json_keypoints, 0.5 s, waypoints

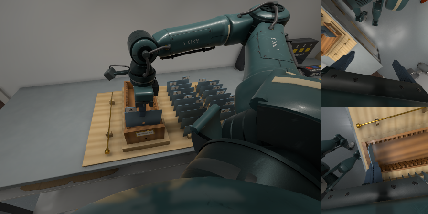R 346 -243 168, 5 8 -100, 82 -57 0, 1. L 311 167 513, 0 0 -100, 0 100 0, 110. Base. Head -46 44. Camera 86 -59 497, 49 -52 -70, -72 -69 0
{"right": {"points": [339.8, -253.1, 287.6, 337.6, -237.5, 168.2, 354.6, -249.4, 168.1]}, "left": {"points": [310.4, 166.6, 632.7, 310.5, 231.7, 512.8, 310.6, 101.7, 512.6]}, "base": [0.0, 0.0, 0.000], "head": [-0.808, 0.773]}

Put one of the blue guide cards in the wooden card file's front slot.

{"right": {"points": [346.1, -244.4, 246.6, 339.9, -234.6, 126.7, 356.2, -246.1, 126.6]}, "left": {"points": [310.4, 166.5, 632.7, 310.5, 231.6, 512.8, 310.7, 101.6, 512.6]}, "base": [-0.2, 0.1, 0.000]}
